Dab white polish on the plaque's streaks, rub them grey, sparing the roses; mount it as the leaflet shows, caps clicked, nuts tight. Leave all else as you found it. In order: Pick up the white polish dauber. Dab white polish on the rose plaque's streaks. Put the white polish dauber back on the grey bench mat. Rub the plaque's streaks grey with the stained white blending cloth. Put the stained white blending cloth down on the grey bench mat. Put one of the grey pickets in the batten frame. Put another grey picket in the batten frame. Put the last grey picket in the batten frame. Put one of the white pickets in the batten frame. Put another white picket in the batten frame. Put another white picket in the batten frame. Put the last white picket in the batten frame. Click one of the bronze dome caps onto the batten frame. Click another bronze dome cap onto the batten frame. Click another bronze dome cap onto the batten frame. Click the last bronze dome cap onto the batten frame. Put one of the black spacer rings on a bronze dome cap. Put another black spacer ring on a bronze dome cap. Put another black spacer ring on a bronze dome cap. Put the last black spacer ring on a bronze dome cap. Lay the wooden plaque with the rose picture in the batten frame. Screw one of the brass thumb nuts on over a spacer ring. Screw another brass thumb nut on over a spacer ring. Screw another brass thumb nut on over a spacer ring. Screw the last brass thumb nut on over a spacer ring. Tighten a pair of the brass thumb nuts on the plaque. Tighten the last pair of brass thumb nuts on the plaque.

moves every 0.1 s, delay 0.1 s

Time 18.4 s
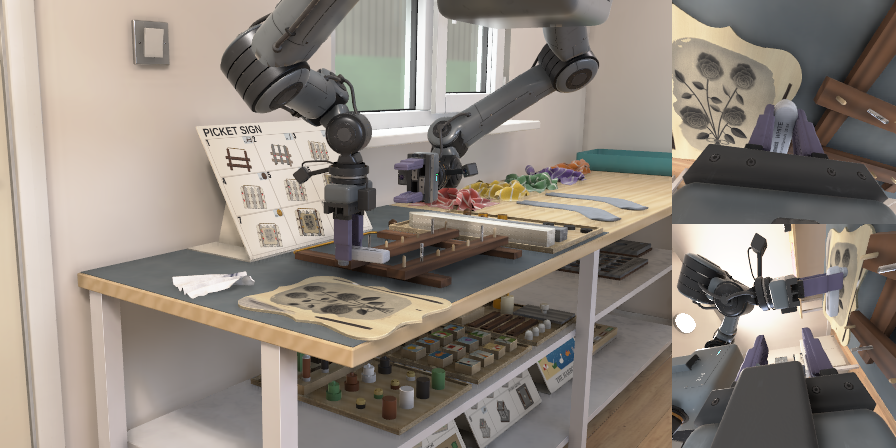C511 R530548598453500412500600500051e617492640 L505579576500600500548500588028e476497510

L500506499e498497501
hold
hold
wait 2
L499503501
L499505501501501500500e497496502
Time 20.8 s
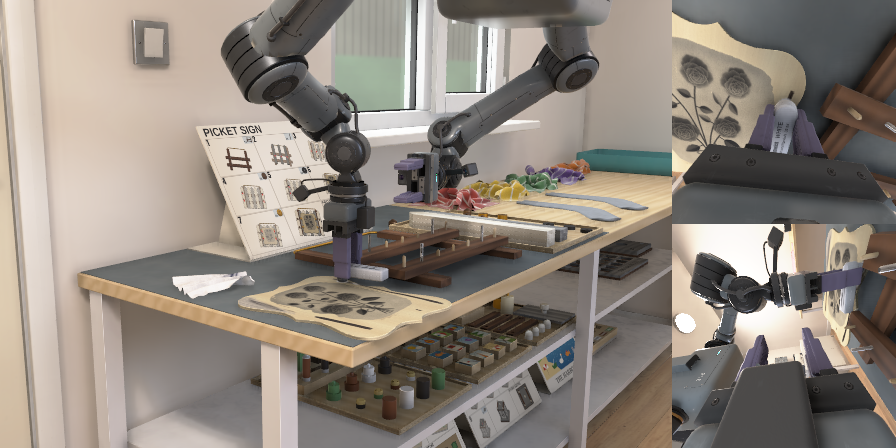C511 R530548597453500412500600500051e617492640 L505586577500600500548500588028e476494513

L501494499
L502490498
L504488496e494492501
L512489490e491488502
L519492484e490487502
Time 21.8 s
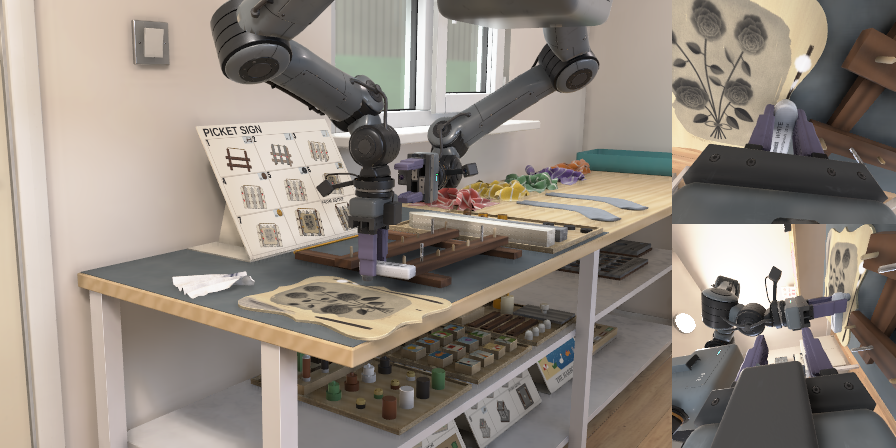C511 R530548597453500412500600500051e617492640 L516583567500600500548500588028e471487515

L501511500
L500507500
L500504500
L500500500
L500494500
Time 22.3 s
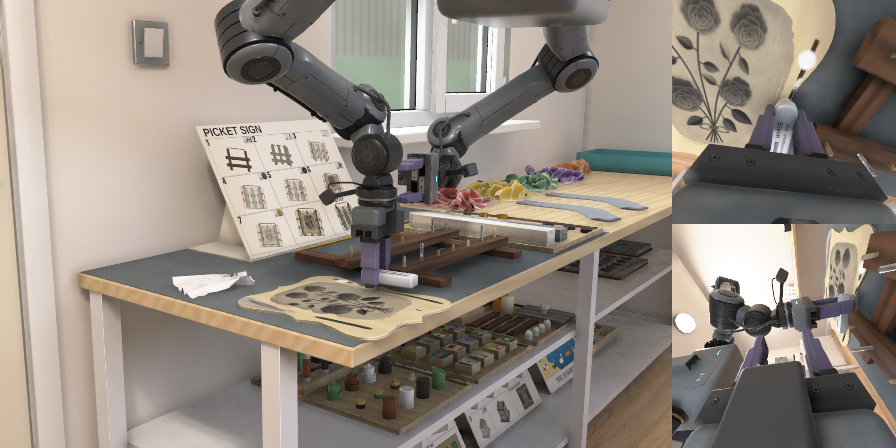C511 R530548597453500412500600500051e617492640 L517586566500600500548500588028e472488516

L502490499
L504488496
L512489490e497495501
L519492483e498492506
L523499481e502497505
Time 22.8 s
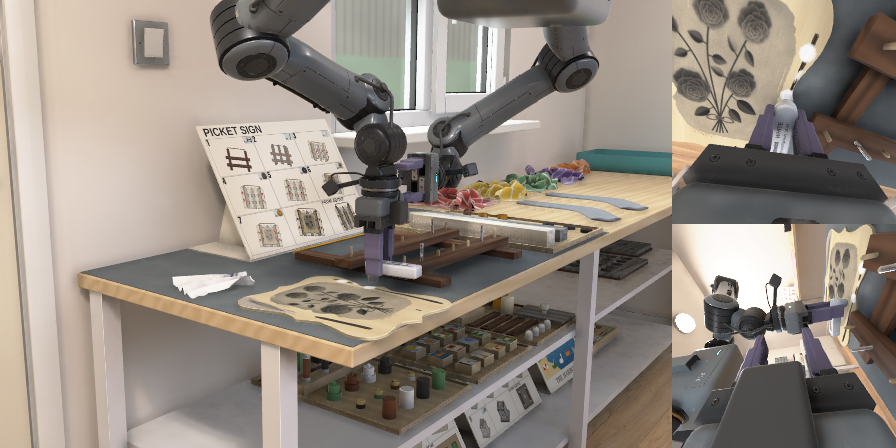C511 R529548598452500412500600500051e617492640 L519581564500600500548500588028e470486516

L522506482e505506501
L515510487
L507511493
L502512498
L501511500
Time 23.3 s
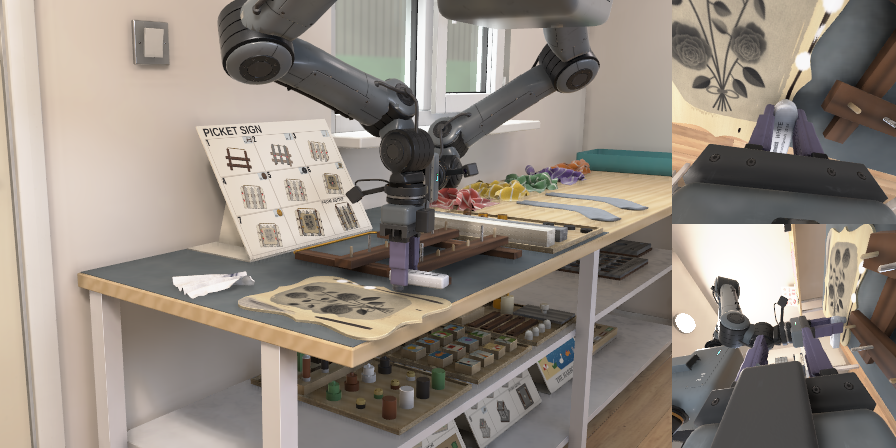C511 R530548597453500412500600500051e617492640 L528584556500600500548500588028e473488516

L500507500
L500504500
L500500500
L500495500
L502490498
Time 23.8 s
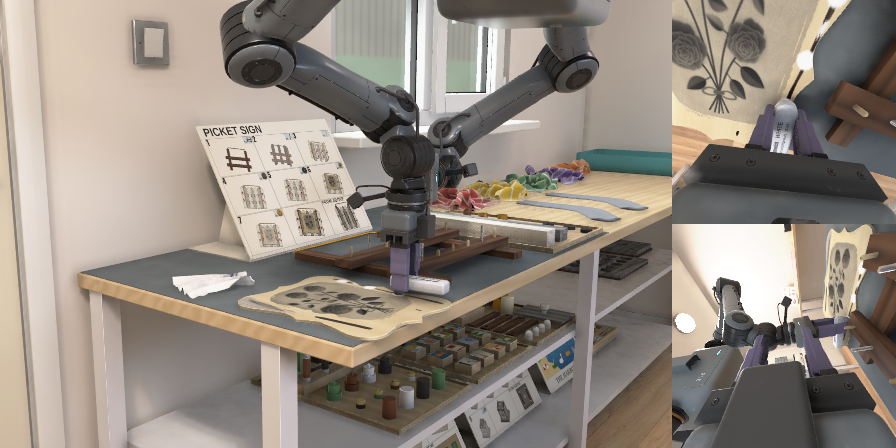C511 R530548597452500412500600500051e617492640 L529586556500600500548500588028e473489516

L504488496
L512489490
L520491484e504496507
L524499481e507495512
L521506483e509502508
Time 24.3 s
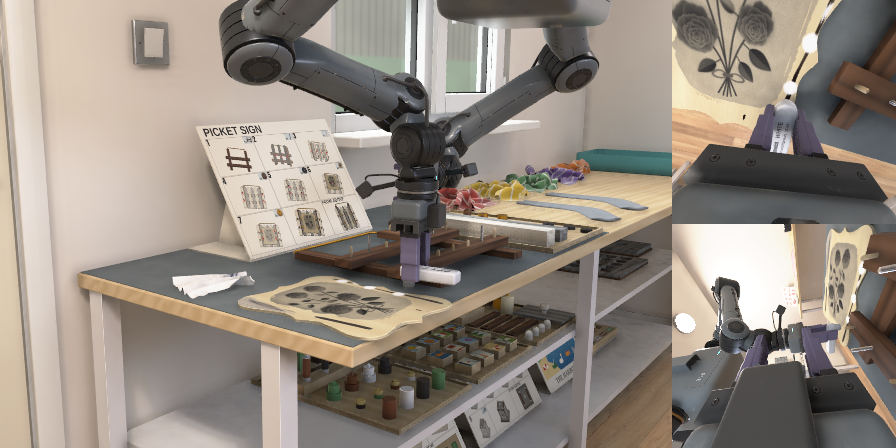C511 R530548597453500412500600500051e617492640 L534580552500600500548500588028e473487518

L515510488e507508501
L507511493
L502512498
L500511500
L500507500
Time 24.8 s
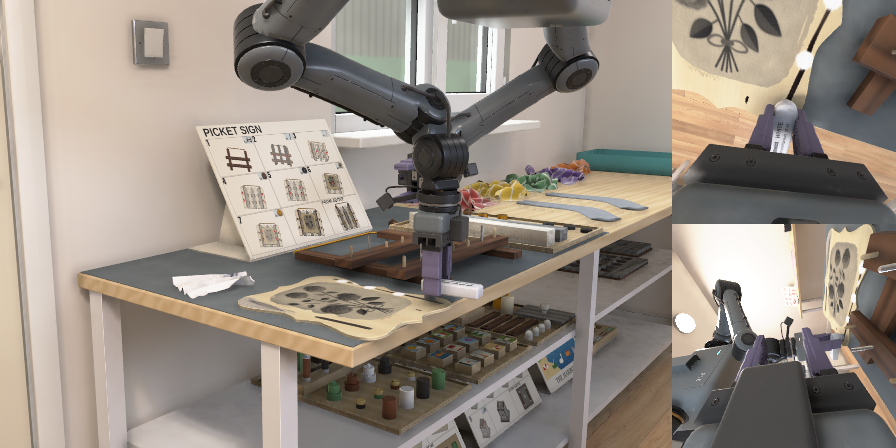C511 R530548597452500412500600500051e617492640 L540586546500600500548500588028e477490519

L500504500
L500500500
L499495498
L495493488
L490495478
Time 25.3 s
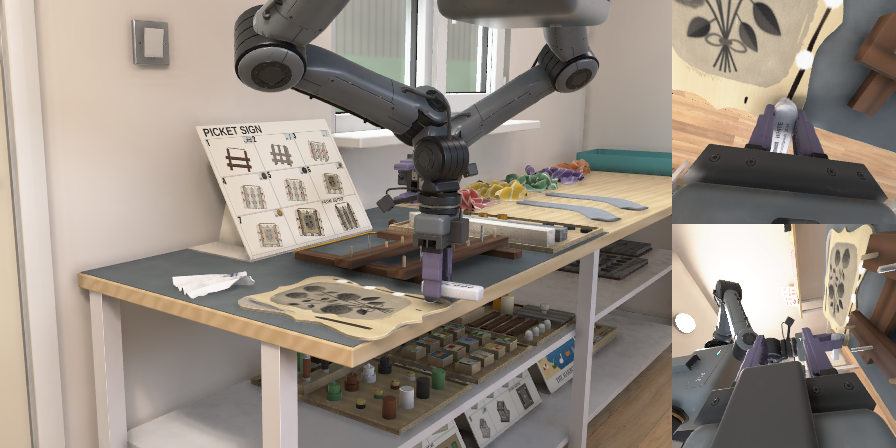C511 R530548598452500412500600500051e617492640 L540585546500600500548500588028e477490519

L487499474
L488503475e486503478
L493508485e492507482
L498510495
L500507500
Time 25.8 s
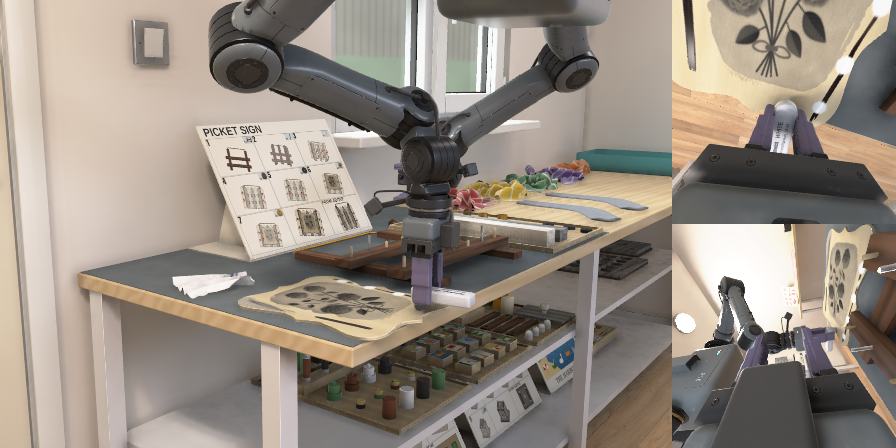C511 R529548597452500412500600500051e617492640 L535586534500600500548500588028e470491509

hold
L501500500
L500496500
L500495500
hold
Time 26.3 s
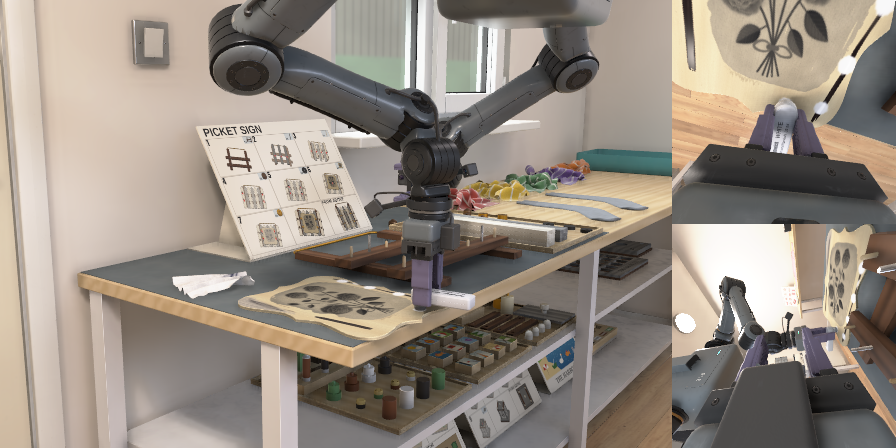C511 R530548598452500412500600500051e617492640 L535585534500600500548500588028e470491509

hold
hold
L498494499
L494489495
L485488487
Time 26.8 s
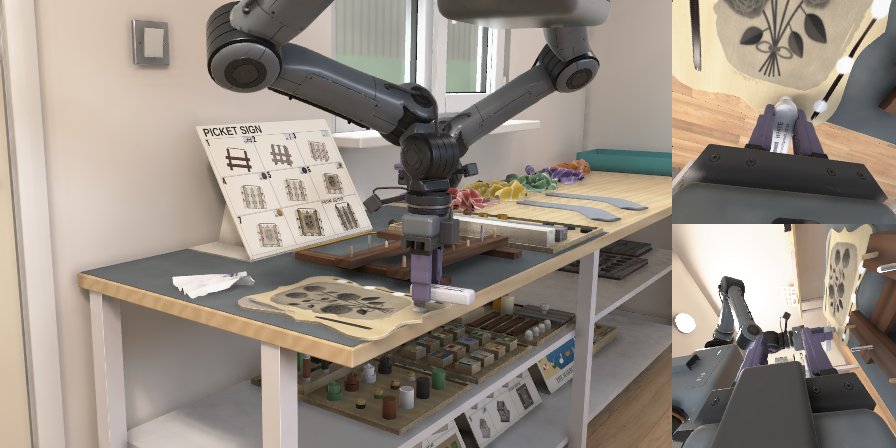C511 R530548598452500412500600500051e617492640 L534583534500600500548500588028e469490509

L476490478
L467494470
L462499466
L465505468
L473509474
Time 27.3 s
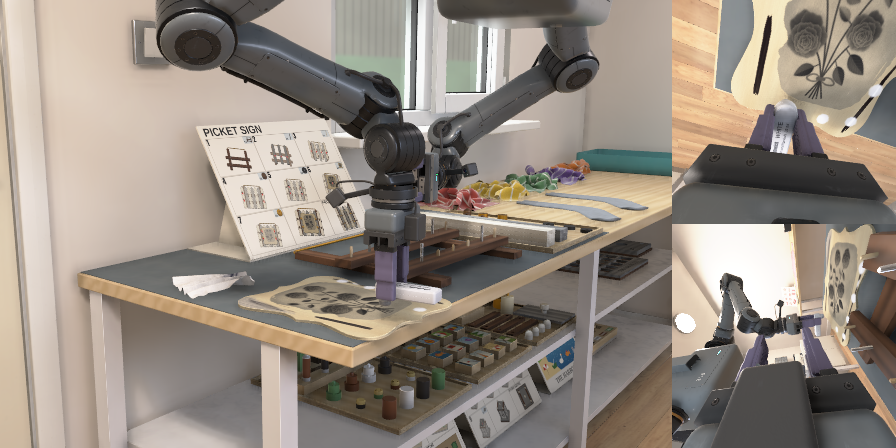C511 R529548597452500412500600500051e617492640 L519580519500600500548500588028e457483493

L483511484e493498467
L491512492e499506474
L496513497e503509484
L499512499e503507493
L500507500e501503498
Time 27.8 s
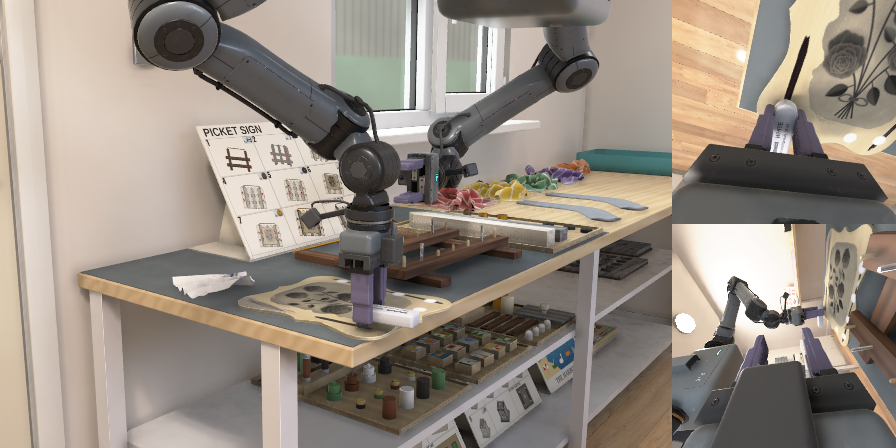C511 R530548597452500412500600500051e617492640 L512586513500600500548500588028e453483477

L500504500
L500500500
L499495501
L493493505
L486495510
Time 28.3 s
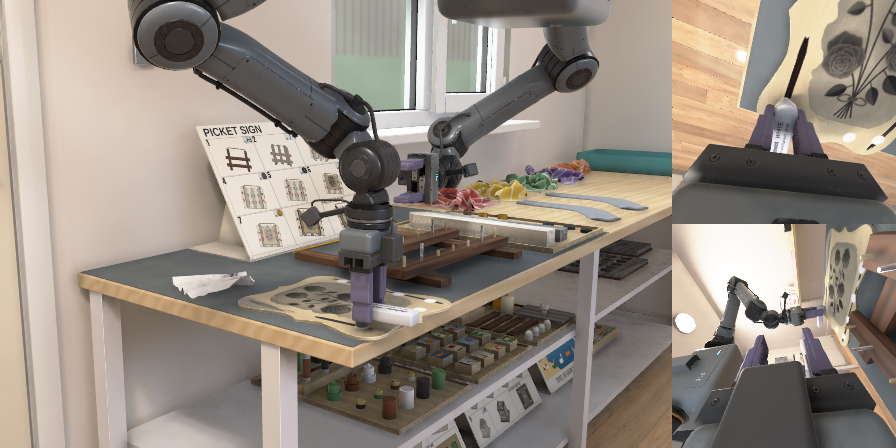C511 R530548597452500412500600500051e617492640 L511585513500600500548500588028e453483477

L483499512
L485503511
L491507506
L497509502
L500507500
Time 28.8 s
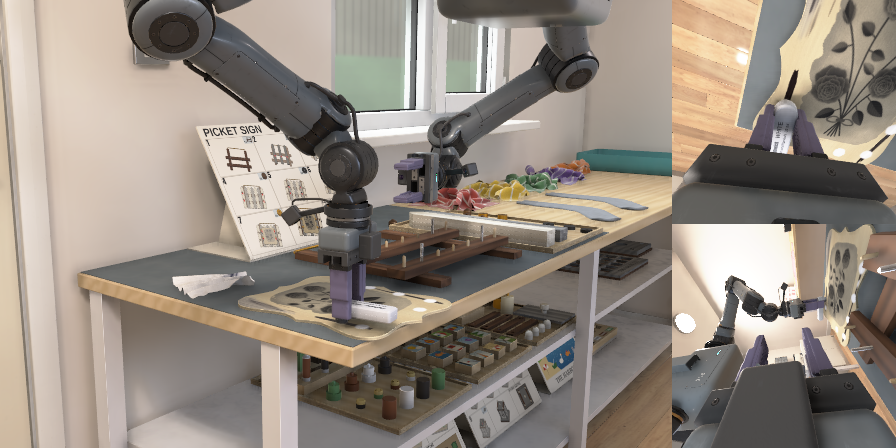C511 R530548597452500412500600500051e617492640 L504586518500600500548500588028e452481477

L501504500
L501500500
L499495500
L493493504
L487494509
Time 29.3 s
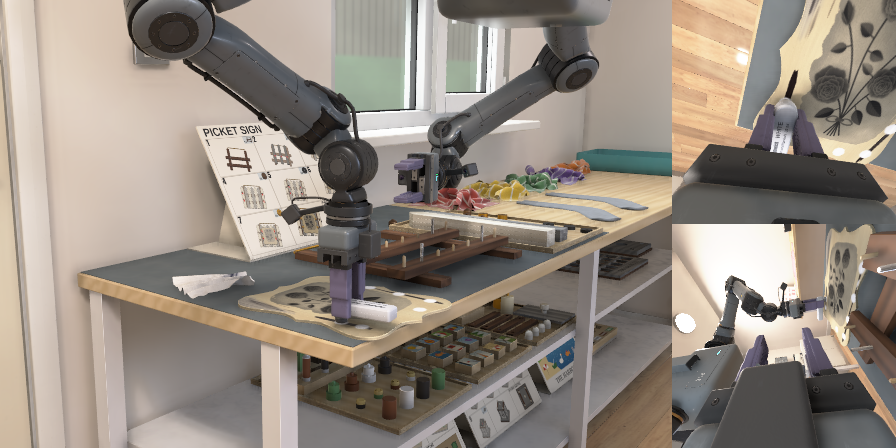C511 R530548598452500412500600500051e617492640 L504585518500600500548500588028e452480477

L484499512
L485503511
L490508507e499498503
L497510502
L500507500
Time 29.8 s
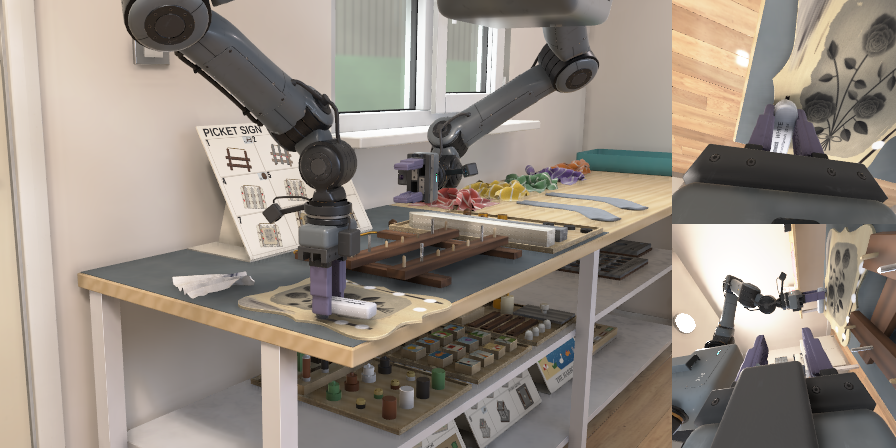C511 R530548597452500412500600500051e617492640 L497586523500600500548500588028e451478478

L500504500
L500500499
L500496499
L500495499
hold
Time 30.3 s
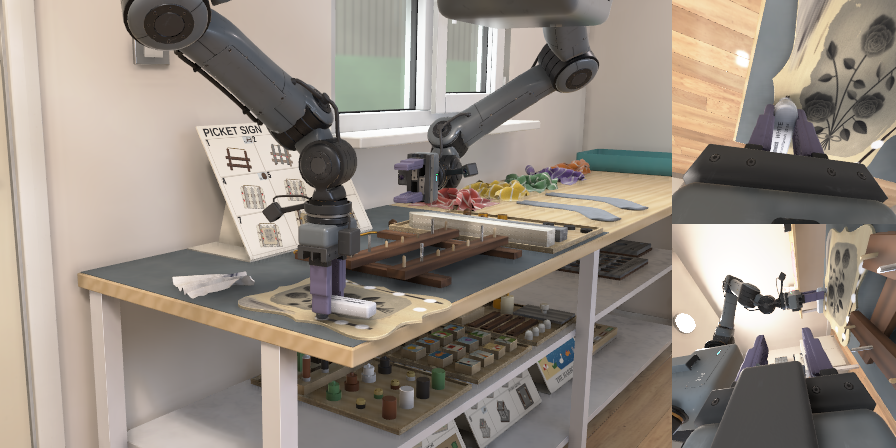C511 R530548598452500412500600500051e617492640 L497585523500600500548500588028e450478478

hold
hold
L501493500
L501485501501500499500
L501476505507500496500
L502469510515500492500
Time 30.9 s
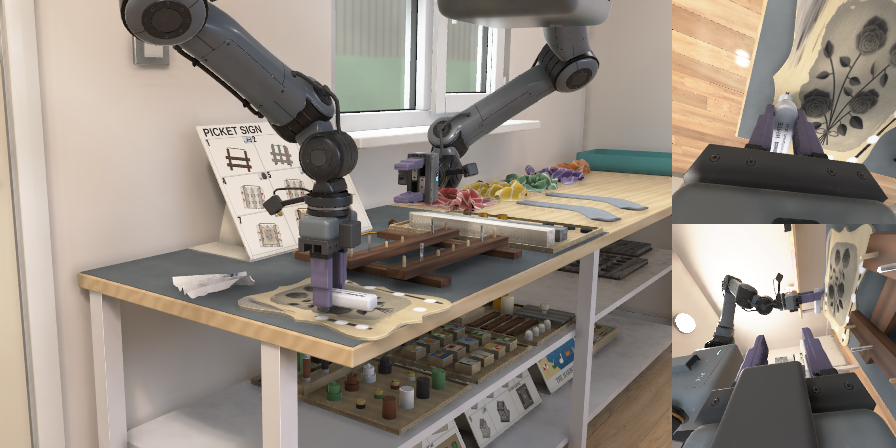C511 R530548598452500412500600500051e617492640 L497581523500600501548499588028e450476477

L504467518524500487500
R499500498500500500504 L506468527531499483500
R497500493 L506470534534499481500e514495432
R493500485 L504473537535500482500e516502451
R486501475 L503475539536500482500e516512469
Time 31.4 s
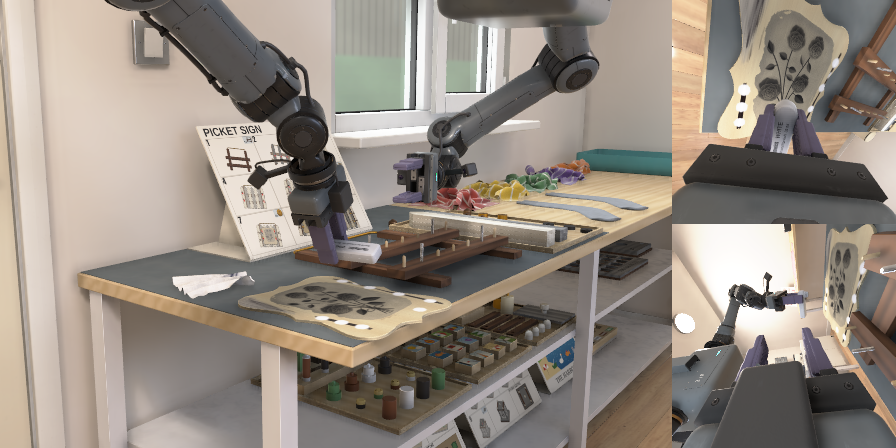C511 R529548596453500412500600500054e617492640 L500565535524587544540450577028e451469445

R482501467 L503477539536499482500e515521485
R480500463 L503479539535499482500e513529500
R480500463 L503481538534499482500e513536512
R481500466 L503484536531500483500
R483500469 L502486532527500486500
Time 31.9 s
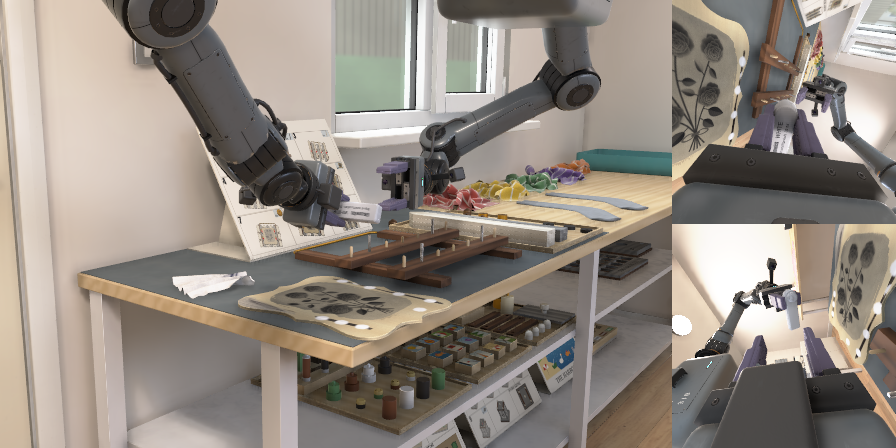C511 R519548578453500412500600500055e615501632 L502552556544531584515405527028e458481440

R484500471 L502490525517499491500
R485500473 L502495517508499496500
R487500477 L500498509
R491500483
R496500491
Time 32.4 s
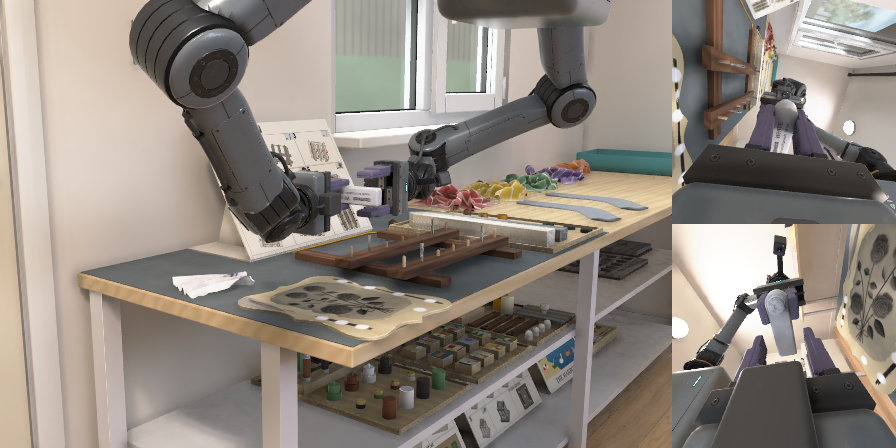C511 R511548563453500412500600500055e611509625 L502548568546500589500400500028e463494449

hold
hold
hold
R500500500500500500461
hold
hold
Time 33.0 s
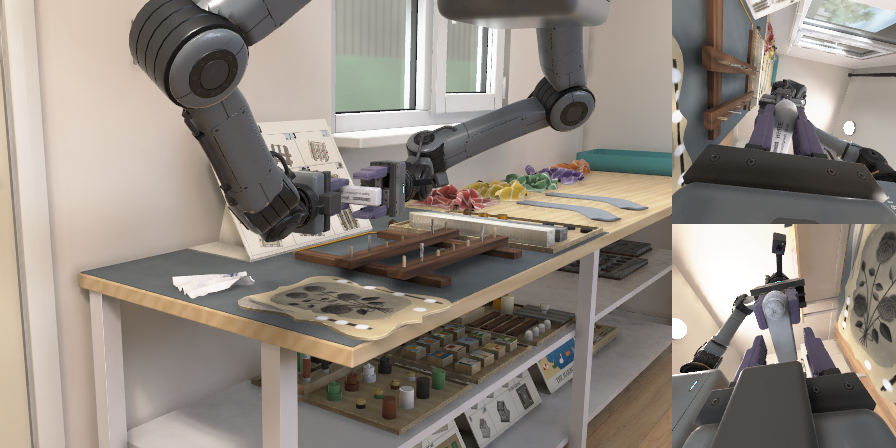C511 R510548560452500412500600500055e610510624 L502548568546500589501400500028e463493449

hold
hold
hold
hold
hold
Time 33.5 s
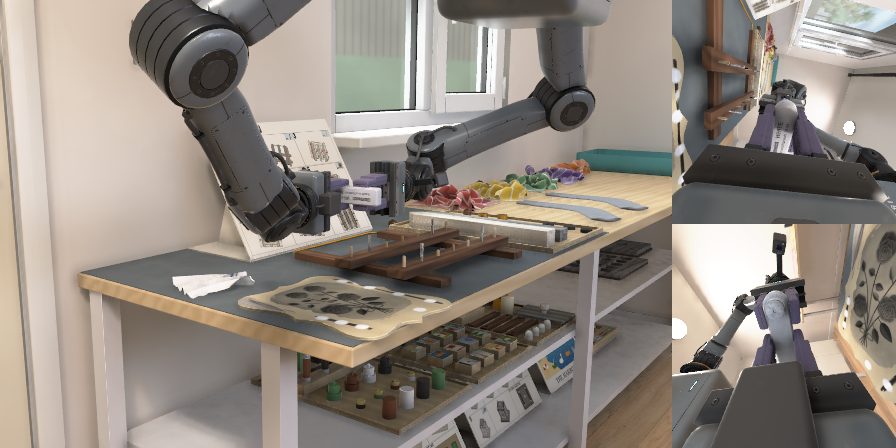C511 R510548560452500412500600500029e610510624 L502548568546500589501400500028e463493449

hold
hold
L500500500500500499522
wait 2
L500499500500500500500
hold
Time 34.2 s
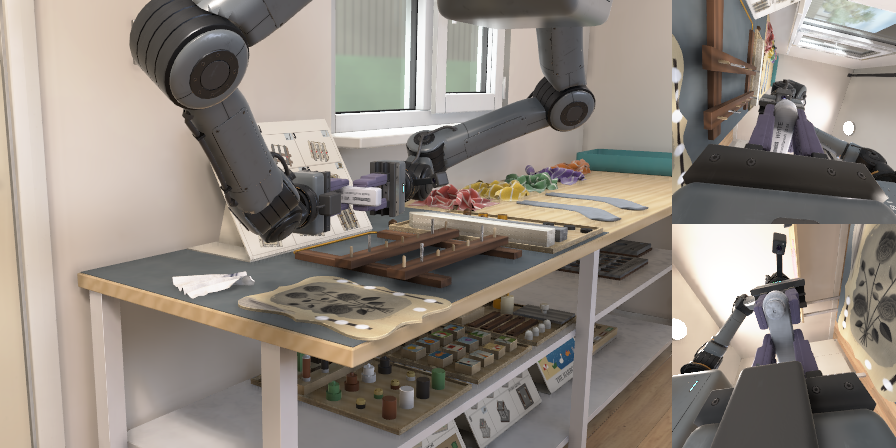C511 R510548560452500412500600500029e610510624 L502548568546500589500400500028e463494449

hold
hold
hold
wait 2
L497500493
L492501485
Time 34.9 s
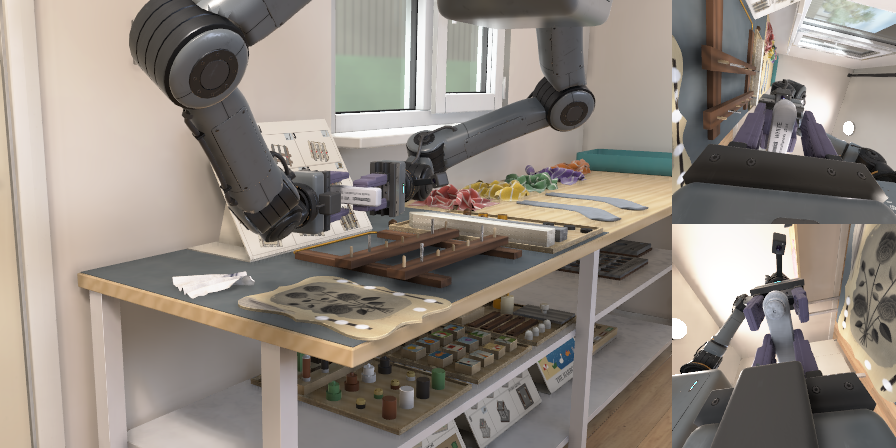C511 R510548560452500412500600500029e610510624 L502547568546500589500400500050e463494449

L485501476497500499500
R499500500 L478501470492499498509
R493501503500500499500 L469504469482498496500
R486503506502500498500 L464506473472497493500
R475505512509501494500 L462506482467495492500e485460487
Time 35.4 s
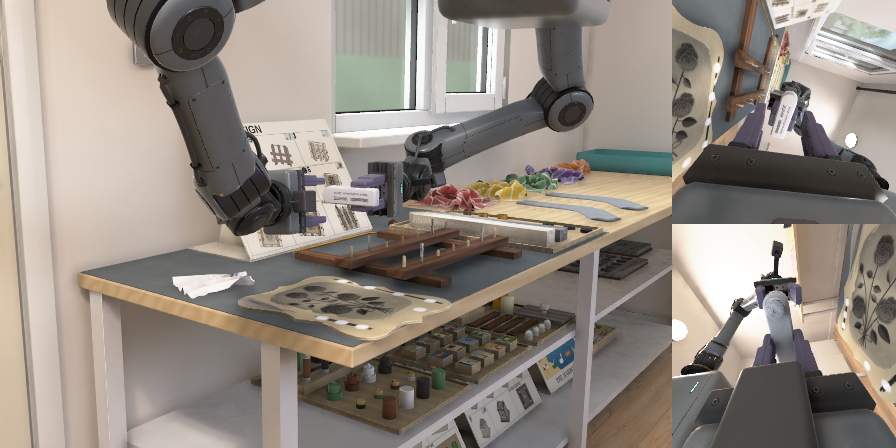C511 R508548561452501412501600501029e609510624 L491549553545516588495402520051e461484437

R467509517516501488500 L465507489465493492500e485465498
R461513521523501482500 L467507493464491493500
R458516523528502478500 L468506492465488495500
R457516525530503477500 L467505490466485496500
R458517526531504477500 L467505490466483497500
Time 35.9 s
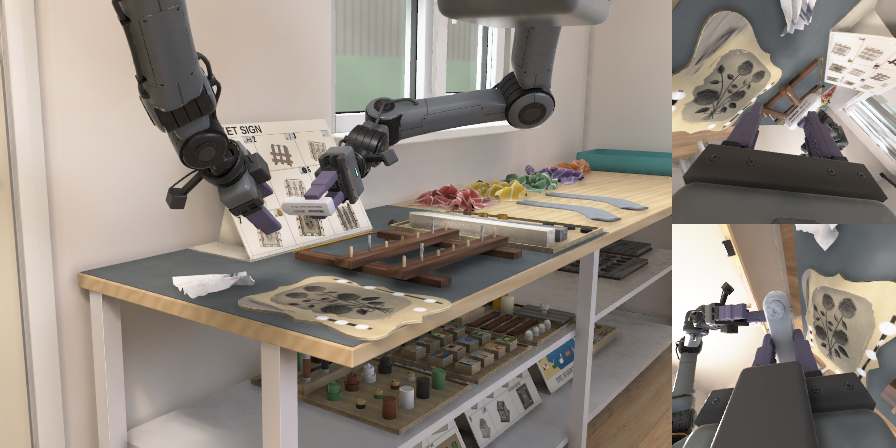C511 R488555571458547423530588537029e593509630 L472553547535563569473436572059e454467435

R459519528532505477500 L466505490467482499500
R460520528532505478500 L466504490469480501500
R462523526532505479500e413467495 L466504490470478503500e485484541
R465526526532506480500e413459486 L467503489471478505500
R471529526529506483500e427468470 L470501491474480506500
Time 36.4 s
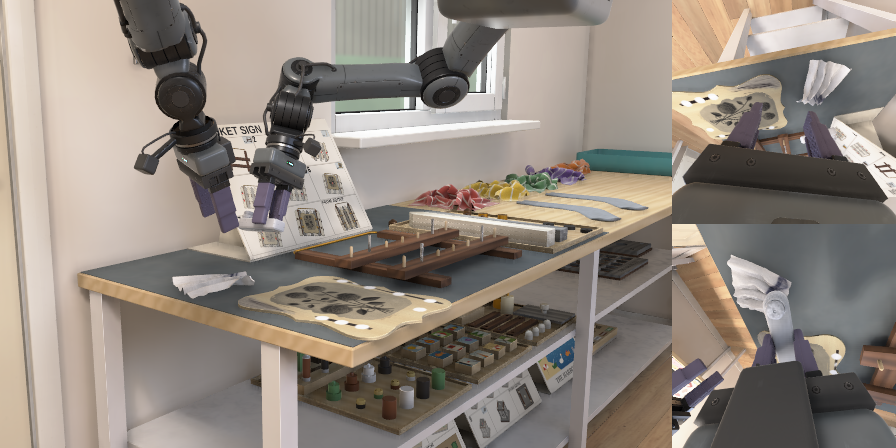C511 R466567586483594469562534570029e551499631 L453555540515594531442483580059e446458450

R478532518524505486500e441477458 L475502492478482507500
R488534511516503491500e462488462 L482502493484485506500
R495532505507501497500 L487501495489489505500
R501528501502500499500 L494501498493494503500
R502522499500500500500
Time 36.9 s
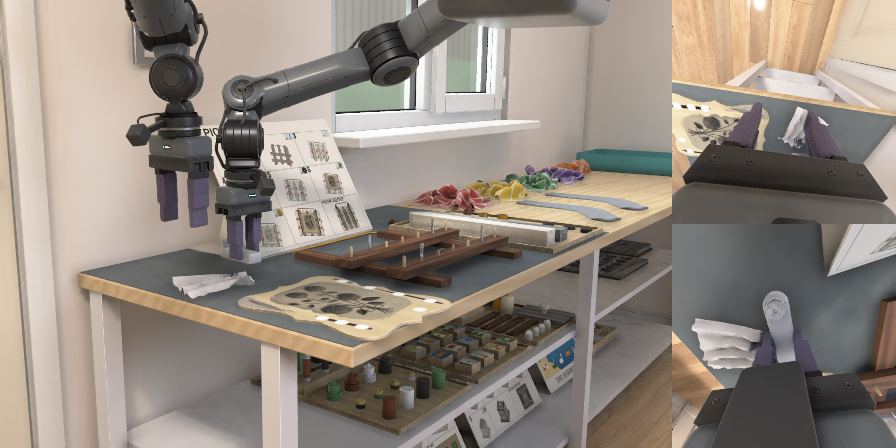C511 R457583594500600501570500571029e524489613 L441555536500600502422499563059e443454469

R500513497 L500501500
hold
hold
hold
R501500500500500500512
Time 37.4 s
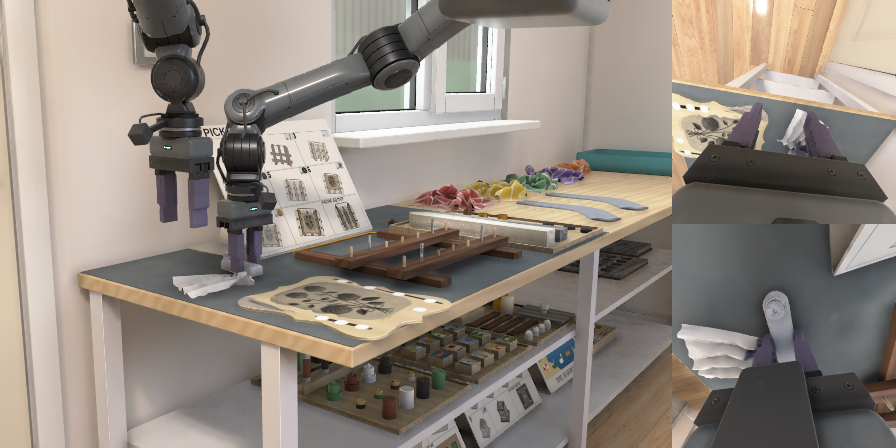C511 R458588593499600501570500571029e524491610 L441555537500600500422500562059e443454471

L500500500
R500500500
hold
hold
hold
R500492500
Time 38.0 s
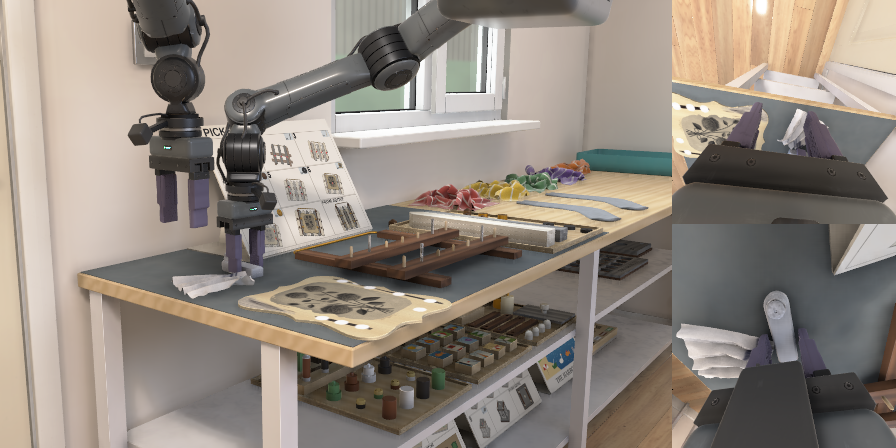C511 R458588593499600501570500571041e524491611 L441555536500600500422500562059e443454471

R500483500500500500540
R501470501500499500540
R504460502500495500540
R511453508500483500540e505479531
R519451512500471499540e506465541
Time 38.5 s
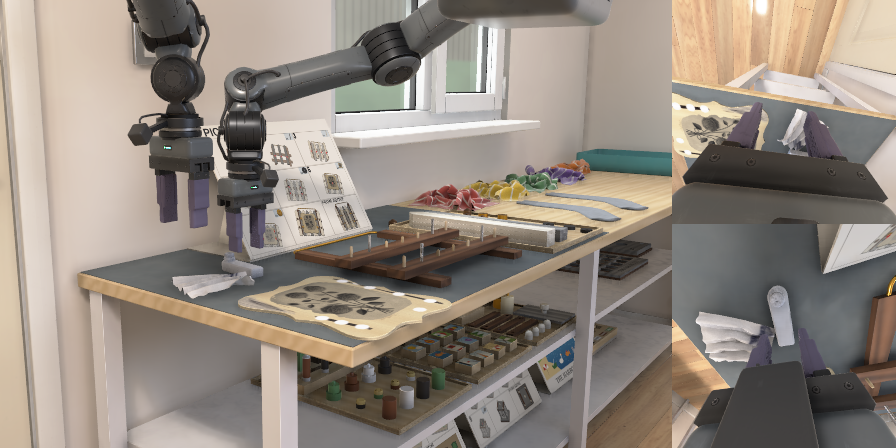C511 R458576594499600501568500574041e526488617 L441555536500600500422500562059e443454471

R525459515500463499540e507458542
R527470515500460499529e509455538 L500500501
R529477515500459498500e510454533 L500501505
R529480516500458498500e511450529 L501503512
R530482517500458499500e513452525 L501506521
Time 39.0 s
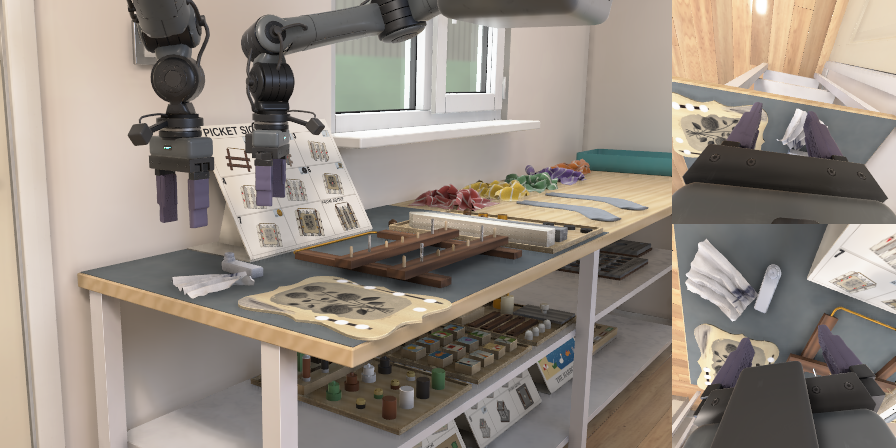C511 R471555601499600501507499600094e530466638 L441556537500600500422500562059e443454472

R532483518500459499500e519463523 L500509528
R532485517500459499500e524476521 L501514535
R531487517500459499500e526482519 L501517539
R532488518500459499500 L501515537
R532489518500459499500 L501511532
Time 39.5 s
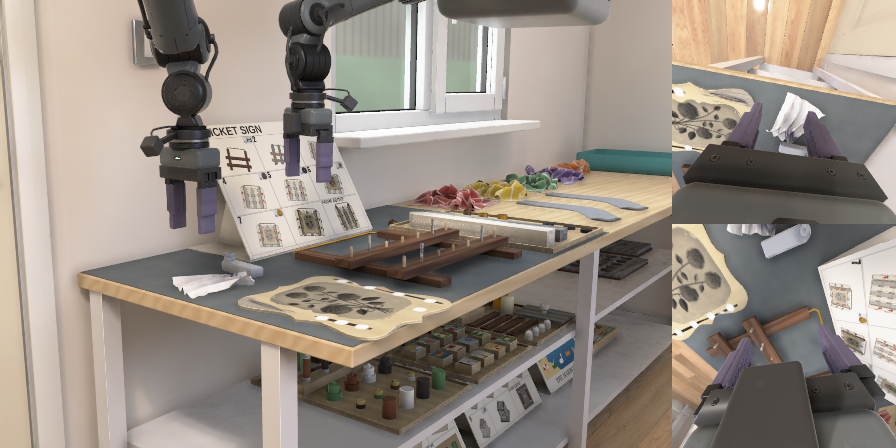C511 R488546610499600501434499575094e542448650 L441562554500600500422500562059e446458489

R532489517500459499500 L501507523
R532490518500459500500 L500503515
R531491518500459500500e535489513 L499501507
R532492518500459499500e534487511
R532492518500459499500
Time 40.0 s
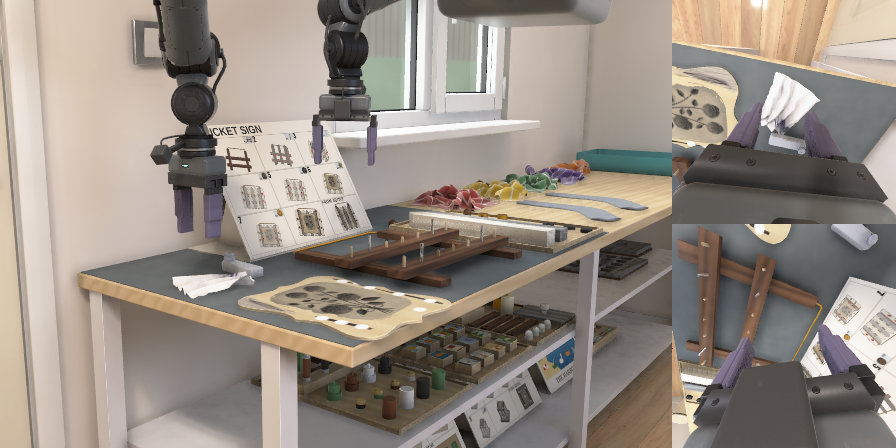C511 R506541621499600500400499506094e560441659 L442565565500600500422500562059e451462501

R533493518500459500500
R533494518500459500500
R532494518500459500500
R532494519500459499500
R533494519500459499500
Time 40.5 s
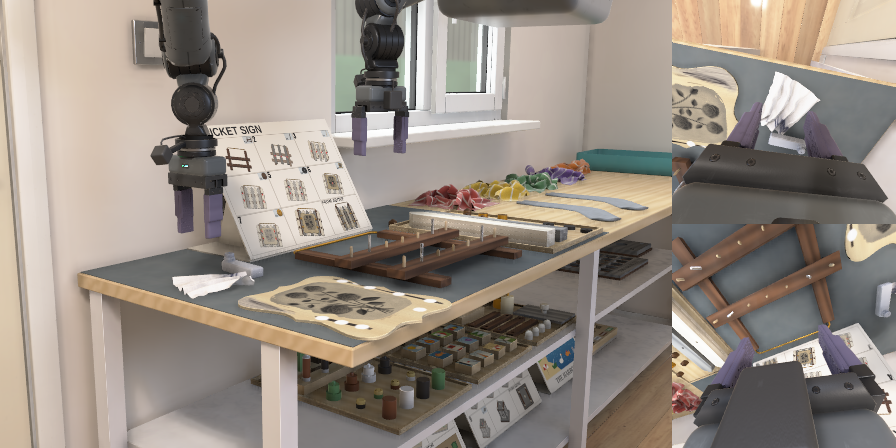C511 R523537631499600500425499434094e583439663 L442565565500600500422500562059e451462501

R533495518500459500500
R533495518500459500500
R533495518500459500500
R533495519500459500500
R535495520500459500500
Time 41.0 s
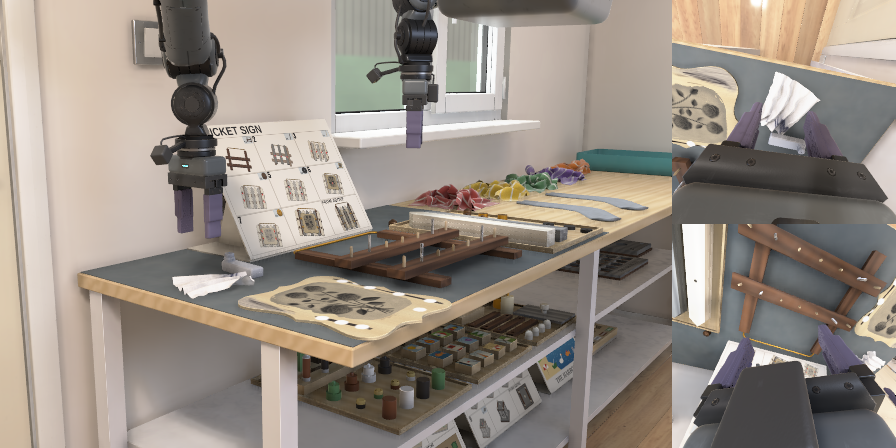C511 R542534641500600499494499400094e608441660 L442565565500600500422500562059e450462501

R537495521500460500500
R538496521500468500500
R537496520500477500500
R529497516501487499500e527501483 Le500501500
R520498511501494499500e515497490
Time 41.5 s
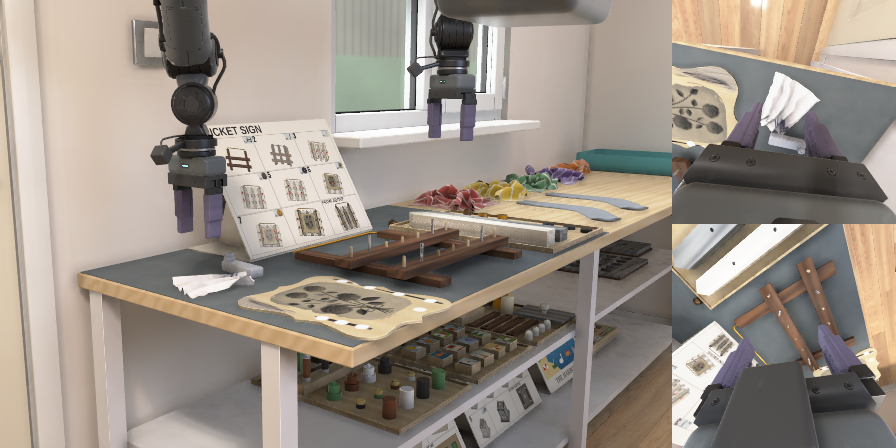C511 R562531652499600499555500417094e632446649 L442565565500600500422500562059e450462501

R509499506e506497496
hold
L500500500
hold
L501502500500501500496
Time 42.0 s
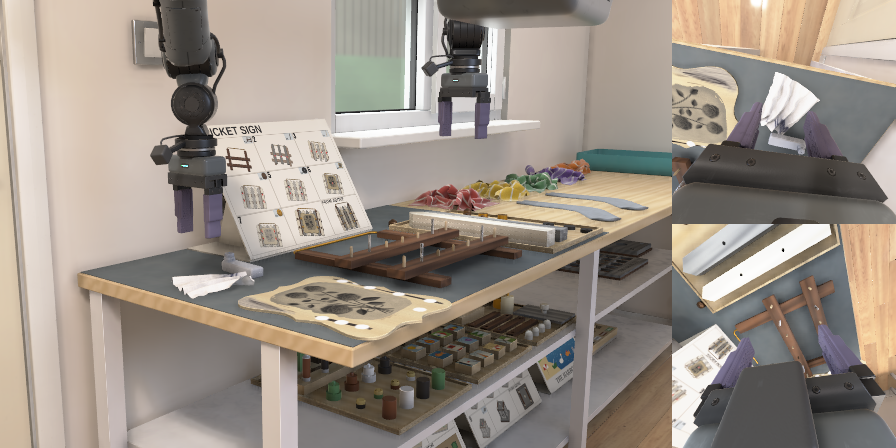C511 R567530655500600500560500420094e637445647 L442565565500600500422500562059e450462501

L501508503500504500500
L502515507500508500500
L505526511500513500500
L506535514500517500500
L506537513500516500500
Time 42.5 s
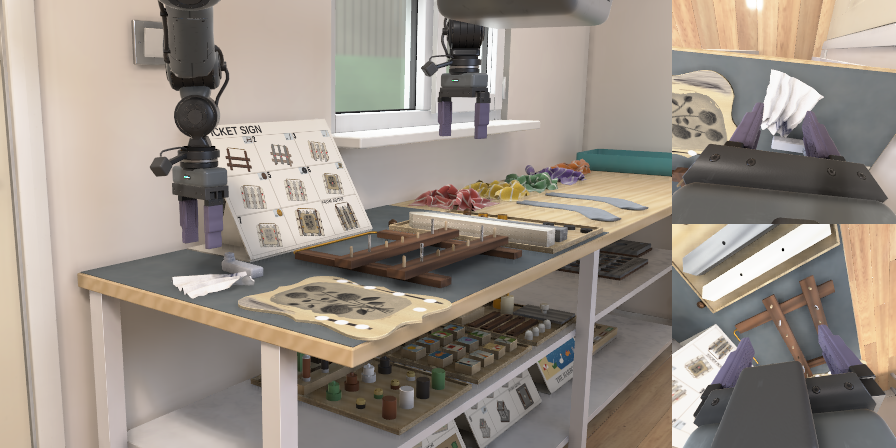C511 R567530655500600500560500420094e636445647 L443572568500600500430500571055e454466505

L503534510500512500500
L501527505500507500500
L501519502
L500511500
L500505500500500501490
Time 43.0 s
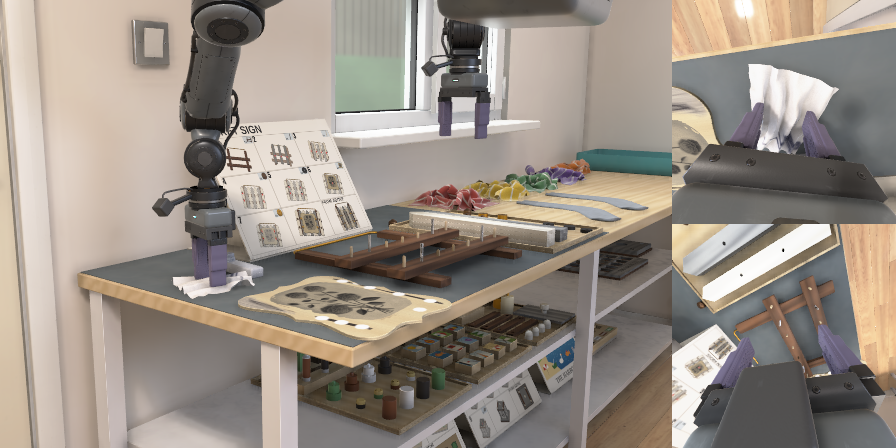C511 R567530655500600500560500420094e636445647 L444589572501600500445501583055e464476516

L500502499500500500490
L500501499500499500490
hold
L500501499500500500500
L500501500500500500490
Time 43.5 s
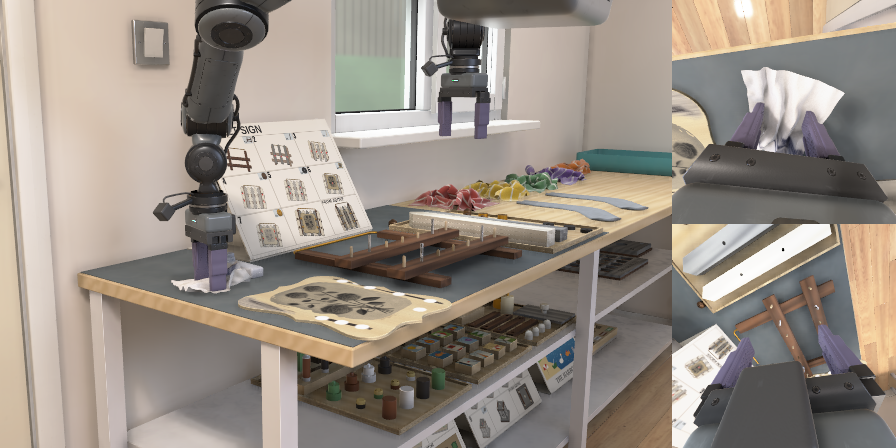C511 R567530655500600500559500420094e636445647 L444590572500600500444500583048e465476516

L500501500500500500490
L500501500500500500490
L500501500500500500490
L500501500500500500490
L500501500500500500490
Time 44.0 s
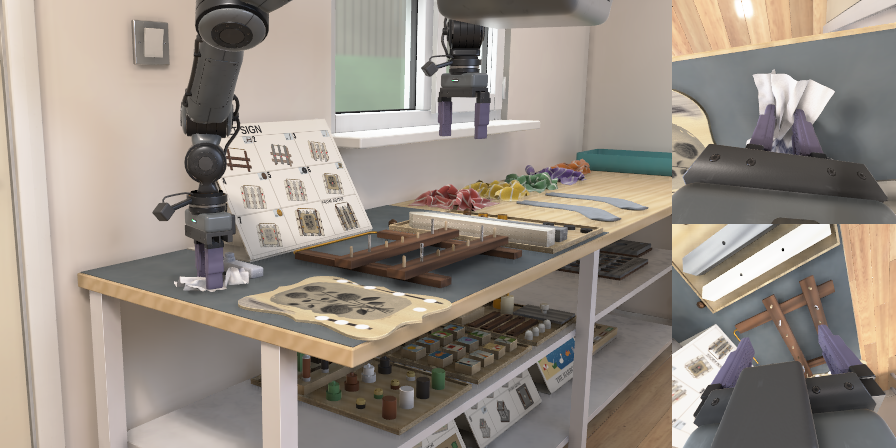C511 R567530655500600500559500420094e636445647 L444590572500600499445501583027e465477516

L500501500500500500490
L500501500501500500491
L500501500501500500495
hold
hold
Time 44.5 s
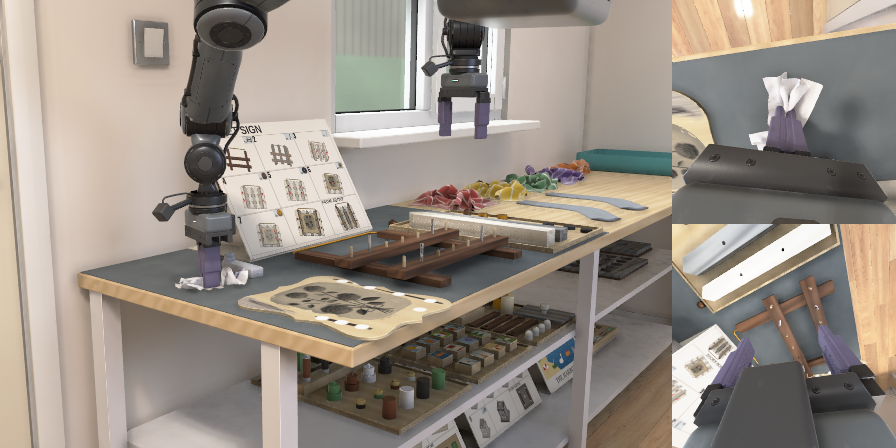C511 R567530655500600500559500420094e636445647 L444590572501600500445501583003e464476516

hold
hold
hold
hold
hold
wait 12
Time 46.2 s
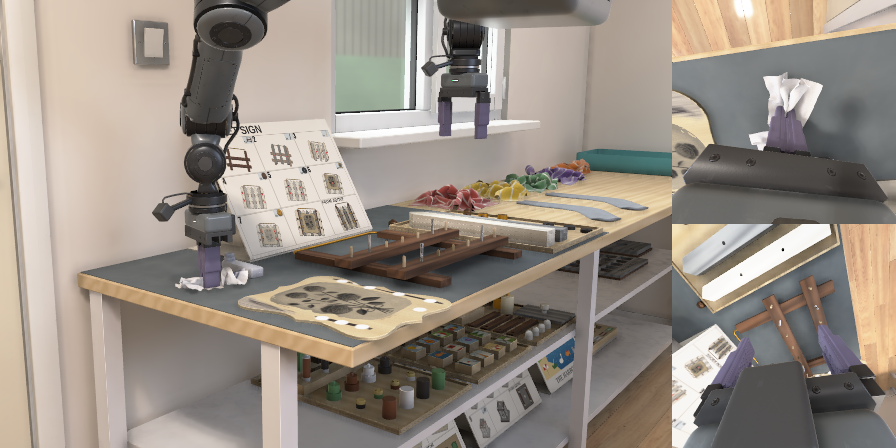C511 R567530655500600500559500420094e636445647 L444590572501600500445501583003e464476516

hold
hold
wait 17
L500494501
L500486501
L499477500e486482494
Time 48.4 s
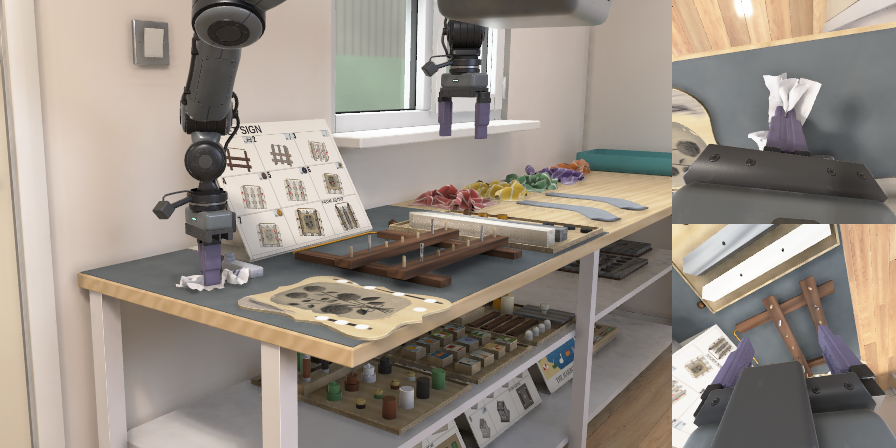C511 R567530655500600500559500420094e637445647 L445588572501600500445500583002e464476515

L500472500
L507474501500502500500
L517480503499507500500
L532487506500518500500
L542491508500529500500
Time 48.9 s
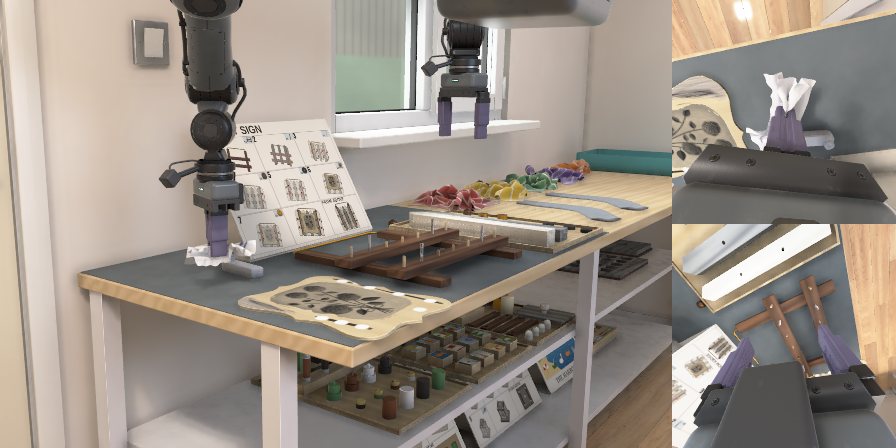C511 R567530655500600500559500420094e637445647 L450575573500600500452500588002e457467512

L547495508500535500500
L548496509500537500500
L549499508500538499500e511490521
L549501509500538499500
L549504508500538500500e517499522
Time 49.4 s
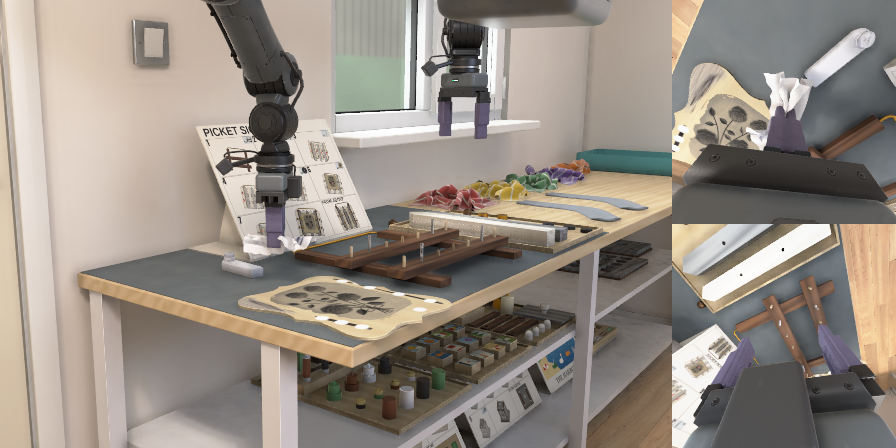C511 R567530655500600500559500420094e636445647 L476573578500600500519500598002e460461518

L548506508500536500500e518509518
L541509507500527500500e517517513
L532514506500518500500e515525506
L518520503500509500500e513528501
L506524501e511523499
